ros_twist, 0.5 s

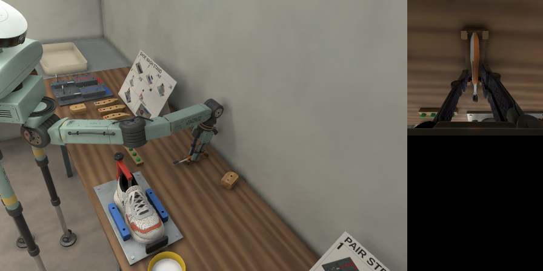R 826 93 37, -24 -15 -96, 52 -85 0, 27. Base. Camera 711 -887 916, 12 78 -61, 99 -5 13

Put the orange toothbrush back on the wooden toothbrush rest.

twist: {linear: {x: -0.022, y: -0.009, z: 0.109}, angular: {x: 0.04, y: -0.05, z: 0.00}}
gripper: {position: 0.068}
cmd_vel: {linear: {x: 0.000, y: 0.000}, angular: {z: 0.000}}
